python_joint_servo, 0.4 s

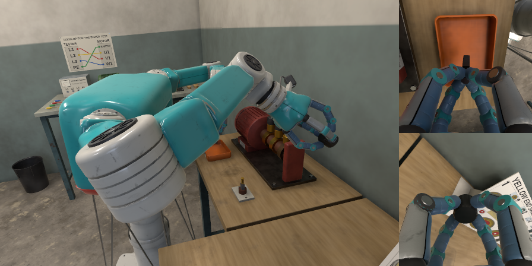R joints 87 82 -59 125 -118 77 -36, 533 -293 275, 79 -3 -62, 14 -97 22, 23, tips 0 -17 121, 17 0 122, 0 19 122, -19 0 122. L joints 76 61 -60 135 -82 86 -29, 305 165 96, -10 -13 -99, -48 -86 16, 1, tips 0 7 121, 7 0 122, 0 -7 122, -7 0 122. Torso joints 338. Base. Camera 320 -767 505, -8 91 -40, 100 6 -8
right.servo_j([1.519, 1.425, -1.028, 2.180, -2.065, 1.337, -0.625])
right.gripper.move(0.023)
right.move_thumb(0.000, -0.017, 0.121)
right.move_index(0.017, 0.000, 0.122)
right.move_middle(0.000, 0.019, 0.122)
right.move_ring(-0.019, 0.000, 0.122)
left.servo_j([1.327, 1.064, -1.049, 2.362, -1.423, 1.508, -0.505])
left.gripper.move(0.001)
left.move_thumb(0.000, 0.007, 0.121)
left.move_index(0.007, 0.000, 0.122)
left.move_middle(0.000, -0.007, 0.122)
left.move_ring(-0.007, 0.000, 0.122)
torso.move(0.338)
base.move(0.000, 0.000, 0.000)

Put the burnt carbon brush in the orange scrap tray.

right.gripper.move(0.008)
right.move_thumb(-0.001, -0.004, 0.114)
right.move_index(-0.003, 0.002, 0.111)
right.move_middle(-0.004, -0.008, 0.106)
right.move_ring(0.009, 0.002, 0.103)
left.servo_j([1.312, 1.061, -1.059, 2.361, -1.442, 1.502, -0.509])
left.gripper.move(0.000)
left.move_thumb(0.000, -0.023, 0.093)
left.move_index(-0.033, 0.000, 0.074)
left.move_middle(0.000, 0.034, 0.074)
left.move_ring(0.033, 0.000, 0.074)
